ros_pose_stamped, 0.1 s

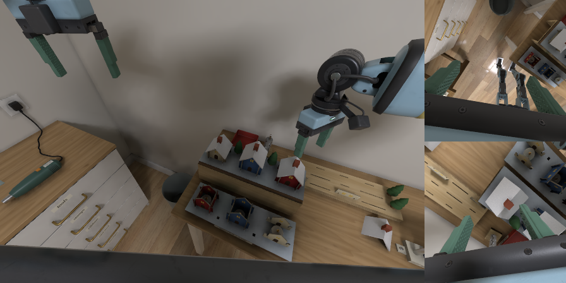R 458 -255 1061, -12 -7 -99, -49 87 0, 77. L 471 287 1261, 1 0 -100, 0 -100 0, 110. Base. Camera 129 4 1415, 69 3 -72, 5 -100 0
right_pose: {position: {x: 0.4580, y: -0.2551, z: 1.0609}, orientation: {x: 0.250, y: -0.966, z: 0.018, w: 0.069}}
right_gripper: {position: 0.0773}
left_pose: {position: {x: 0.4708, y: 0.2867, z: 1.2611}, orientation: {x: 1.000, y: 0.000, z: 0.003, w: 0.001}}
left_gripper: {position: 0.1100}
base: {forward: 0.0000, left: 0.0000, turn_left: 0.000}

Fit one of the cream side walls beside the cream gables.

right_pose: {position: {x: 0.4734, y: -0.2740, z: 1.0607}, orientation: {x: 0.100, y: -0.992, z: 0.010, w: 0.080}}
left_pose: {position: {x: 0.4710, y: 0.2866, z: 1.2610}, orientation: {x: 1.000, y: 0.000, z: 0.002, w: 0.001}}
base: {forward: -0.0001, left: 0.0000, turn_left: 0.000}
